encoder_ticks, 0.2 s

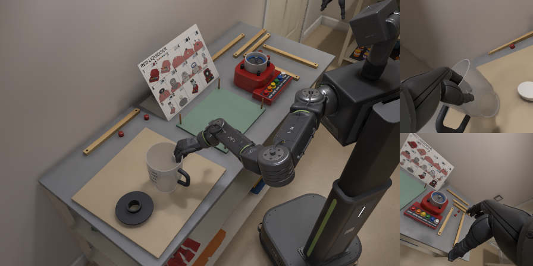R joints 145 52 -109 113 106 -72 41, 449 -153 1286, 0 0 -100, 94 35 0, 81, tips 13 -10 103, 18 88 105, 3 90 105, -11 90 102, -24 88 86. L joints 81 133 -105 130 20 -63 97, 212 630 1000, 9 30 -95, -29 -91 -31, 2, tips 13 -33 105, 17 -49 105, 3 -45 106, -11 -45 102, -23 -58 92. Torso joints 763. Base. Camera -588 881 2051, 62 -25 -74, -39 -92 -1
3699,2634,805,3338,3258,1233,2517,81,13,-10,103,18,88,105,3,90,105,-11,90,102,-24,88,86,2972,3557,854,3523,2280,1334,3147,2,13,-33,105,17,-49,105,3,-45,106,-11,-45,102,-23,-58,92,763,0,0,2048

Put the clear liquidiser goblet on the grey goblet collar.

3699,2635,805,3339,3258,1232,2517,81,13,-10,103,18,89,105,3,90,105,-11,90,102,-24,88,86,2962,3567,894,3534,2315,1327,3124,0,17,-66,85,16,-27,95,4,-37,100,-10,-40,100,-23,-57,92,763,0,0,2048
